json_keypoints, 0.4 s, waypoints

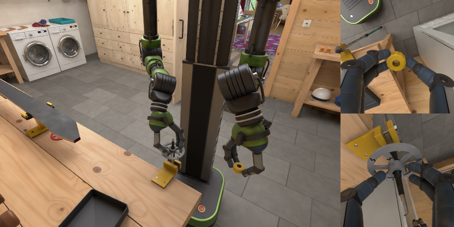R 403 26 115, 11 49 -87, -89 44 14, 38, tips 0 -28 146, 12 27 147, -12 27 147. L 473 256 196, 0 0 -100, 58 82 0, 23, tips 0 21 145, 12 -19 147, -12 -20 146. Base. Camera 878 223 612, -76 -34 -56, -41 91 0
{"right": {"points": [390.0, -32.8, 218.8, 428.5, 13.2, 110.9, 377.2, 38.3, 118.7], "thumb": [0.0, -28.0, 145.7], "index": [11.5, 26.8, 146.9], "middle": [-11.5, 26.7, 146.9]}, "left": {"points": [472.2, 255.7, 315.6, 485.0, 273.1, 195.6, 460.2, 238.0, 195.6], "thumb": [0.0, 20.6, 145.0], "index": [11.5, -19.3, 146.6], "middle": [-11.5, -19.6, 146.2]}, "base": [0.0, 0.0, 0.000]}

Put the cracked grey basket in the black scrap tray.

{"right": {"points": [389.9, -32.8, 218.1, 422.1, 16.2, 111.2, 383.2, 35.2, 117.1], "thumb": [0.0, -22.0, 145.2], "index": [11.5, 21.3, 146.4], "middle": [-11.5, 21.2, 146.4]}, "left": {"points": [472.2, 255.8, 315.6, 480.5, 266.8, 195.6, 464.7, 244.4, 195.6], "thumb": [0.0, 11.9, 142.5], "index": [11.5, -13.3, 145.1], "middle": [-11.5, -10.7, 143.2]}, "base": [0.0, 0.1, 0.000]}
